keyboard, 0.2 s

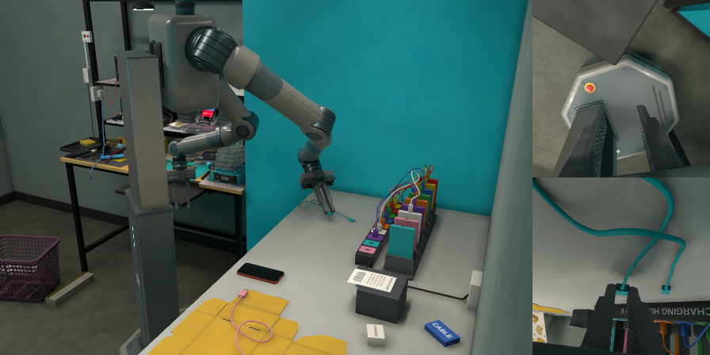R 232 750 1683, 25 57 -79, 95 -1 30, 16. L -370 869 1996, 6 97 -23, 97 0 26, 40. Base. Camera 1605, 0 35 94, 100 0 0

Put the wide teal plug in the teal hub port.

R> a2 r37 s14 i6 e3 j2 x16
